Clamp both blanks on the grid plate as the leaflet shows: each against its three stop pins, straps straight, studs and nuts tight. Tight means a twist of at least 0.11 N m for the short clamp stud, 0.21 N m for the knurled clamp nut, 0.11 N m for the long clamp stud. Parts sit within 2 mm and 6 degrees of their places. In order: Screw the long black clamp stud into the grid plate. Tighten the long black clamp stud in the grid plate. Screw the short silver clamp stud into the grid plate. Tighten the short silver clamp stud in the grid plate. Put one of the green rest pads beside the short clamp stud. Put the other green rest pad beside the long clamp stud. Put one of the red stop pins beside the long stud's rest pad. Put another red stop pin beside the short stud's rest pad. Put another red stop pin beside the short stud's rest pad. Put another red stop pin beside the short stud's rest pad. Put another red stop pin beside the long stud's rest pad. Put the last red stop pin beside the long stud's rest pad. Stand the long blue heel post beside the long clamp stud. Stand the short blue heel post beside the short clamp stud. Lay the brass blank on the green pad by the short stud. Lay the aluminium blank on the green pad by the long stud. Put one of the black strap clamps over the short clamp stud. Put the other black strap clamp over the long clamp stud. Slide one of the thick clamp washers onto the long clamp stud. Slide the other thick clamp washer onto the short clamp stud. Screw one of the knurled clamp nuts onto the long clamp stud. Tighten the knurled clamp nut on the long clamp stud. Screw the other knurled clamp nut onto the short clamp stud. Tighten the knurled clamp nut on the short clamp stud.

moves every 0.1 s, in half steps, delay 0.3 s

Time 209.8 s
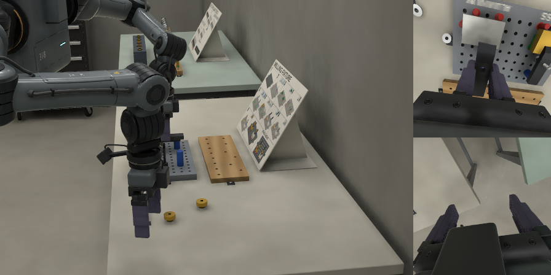C521 R468649529500600500485500401094e410565489 L466668699500600500489500599027e439576763

hold
L499500502
L499504502
L499508502500498500500
L500510500
L500510500
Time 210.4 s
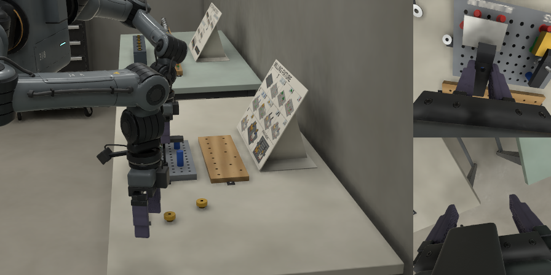C521 R468649529500600500485500401094e410565489 L465669700500600500488500599027e439577763

L500508500
L500508500
L502510501
L500510500
L500510500
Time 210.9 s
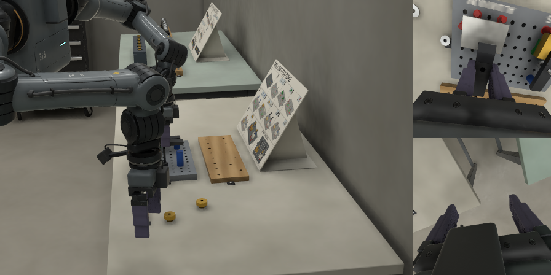C521 R468649529500600500485500401094e410565489 L465672700500600500488500599027e439578763

L500510500
L500508500
L502508501
L502510501
L500510500
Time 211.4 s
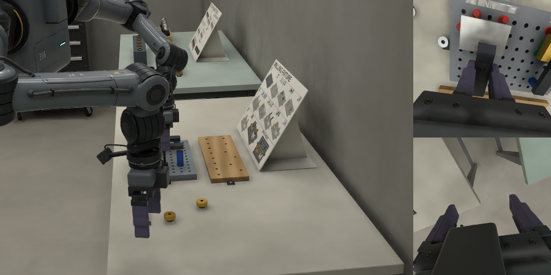C521 R468649529500600500485500401094e410565489 L465675699499600500488500599027e439579762

L500510500
L500508500
L500506500
L500506500500500500500
hold
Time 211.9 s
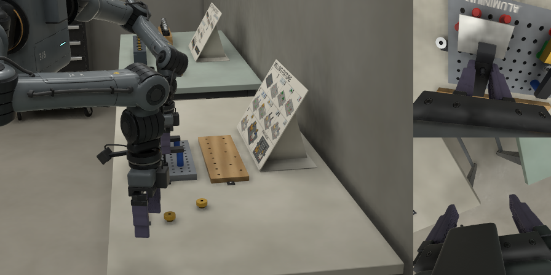C521 R468649529500600500485500401094e410565489 L465678700500600500488500599027e439580762

hold
L500498500
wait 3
L500500500500500500514
L500500500500500500510
hold
hold
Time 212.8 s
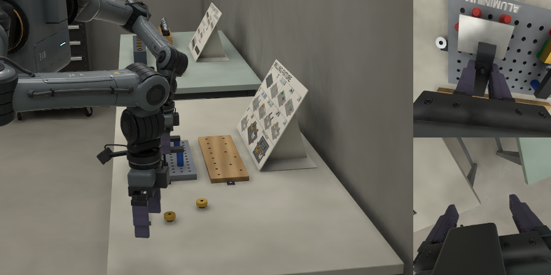C521 R468649529500600500485500401094e410565489 L465678700500600500488500599027e439580762

hold
hold
L500490500
L500468500
L501448496503512499497
